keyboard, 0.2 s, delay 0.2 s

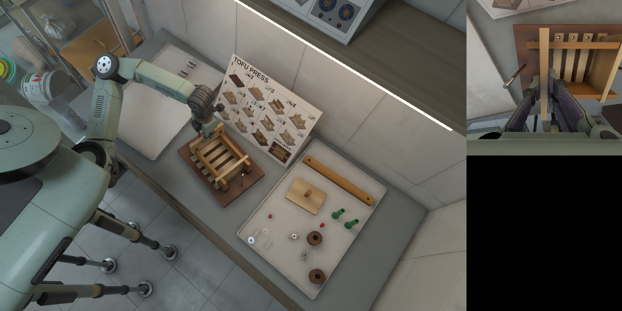R -95 1053 534, 0 100 0, 64 0 -77, 11. Base. Camera 1212, 1 92 39, 100 -1 0

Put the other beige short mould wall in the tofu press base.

> f1 x5
